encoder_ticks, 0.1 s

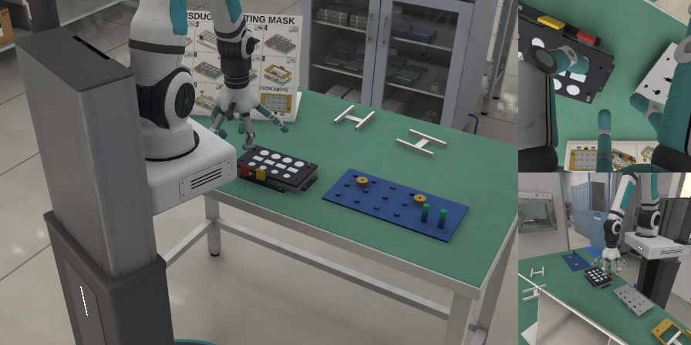R joints -26 13 143 0 25 -53, 348 138 93, 0 0 -100, 20 98 0, 66, tips 0 -41 143, 111 -36 131, 24 33 143, -24 33 143, -112 -37 129. Torso joints 715. Base. Camera -474 -977 919, 52 65 -56, 78 -63 -1
1758,2196,3671,2048,2327,1448,66,0,-41,143,111,-36,131,24,33,143,-24,33,143,-112,-37,129,715,0,0,2048

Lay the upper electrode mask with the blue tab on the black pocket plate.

1685,2194,3665,2061,2333,1647,85,0,-51,146,113,-37,129,31,42,146,-31,42,146,-113,-37,129,715,0,0,2048
